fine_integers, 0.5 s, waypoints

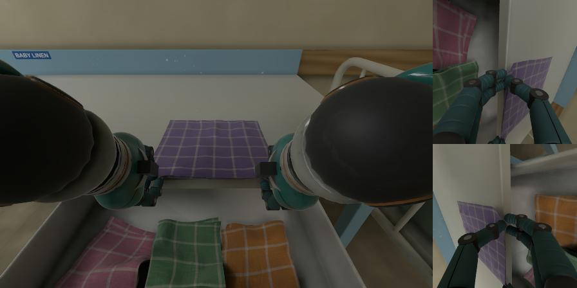R 444 -96 814, 64 -2 -77, -77 -1 -64, 0, tips 0 -5 143, 12 8 145, -12 8 145. L 443 112 816, 64 -1 -76, 76 1 64, 0, tips 0 7 147, 12 -5 148, -12 -5 147. Base. Head 0 34. Camera 197 0 1058, 83 0 -56, 0 -100 0
44395,-9592,81400,-18264,18212,-6819,0,0,-549,14278,1152,757,14496,-1151,812,14486,44337,11244,81617,18070,18166,6532,0,0,714,14676,1151,-494,14782,-1152,-530,14719,0,0,0,4,5990

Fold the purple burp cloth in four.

43783,-9594,83117,-18875,18806,-6052,0,0,-65,14063,1151,254,14287,-1151,517,14341,43718,11354,83418,18724,18770,5858,0,0,-686,13976,1151,706,14282,-1152,370,14319,2,-2,1,2,5990
